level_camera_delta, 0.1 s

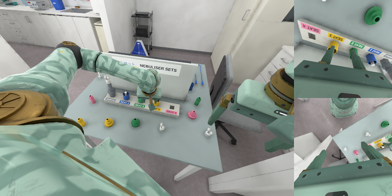R 216 246 114, 0 100 0, -85 0 53, 110. L 15 466 397, 5 95 31, -99 1 12, 52. Base. Head 39 48. Camera 576, 0 74 67, 100 0 0

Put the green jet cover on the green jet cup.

R500500500 L466505468485489502509 B500500500
